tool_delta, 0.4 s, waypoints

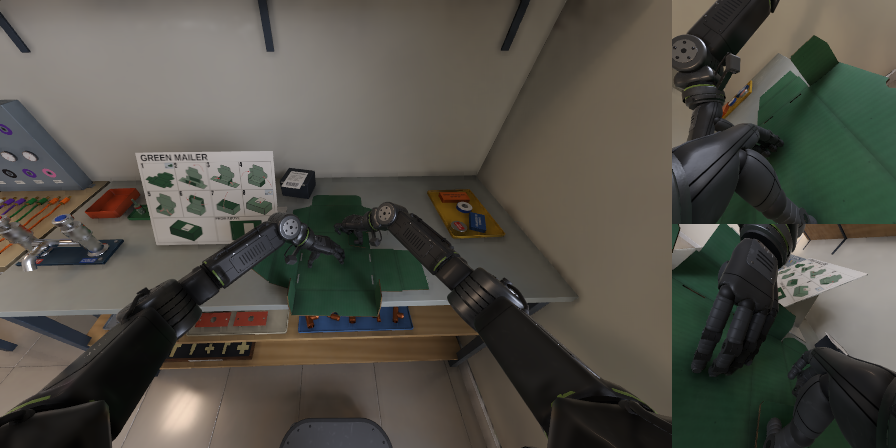R 37 575 507, -17 98 9, -86 -19 47, 33, tips 11 7 92, 12 71 92, 5 36 63, -8 34 55, -18 33 50. L -31 582 412, 3 100 2, -99 3 -17, 81, tips 13 10 102, 18 -89 104, 3 -91 105, -10 -90 102, -23 -87 86. Base. Head 0 45. Camera 595, 0 70 71, 100 0 0

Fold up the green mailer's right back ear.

R483470429500500500501t501500500i500500500m500500500r500500500l500500500 L501501513500501500493t503495500i500500500m499500500r500500500l500499500 B500500500
